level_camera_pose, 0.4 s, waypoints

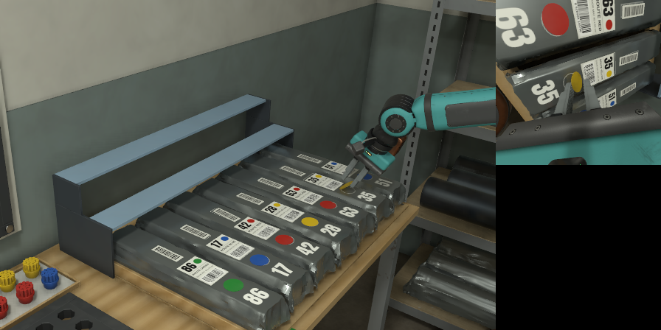R 302 679 1367, -36 90 25, -74 -44 51, 20. Camera 782, 2 43 90, 100 -5 0
R576670592464590525426456551020

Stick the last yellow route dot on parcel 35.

R577674591494600504418492557020
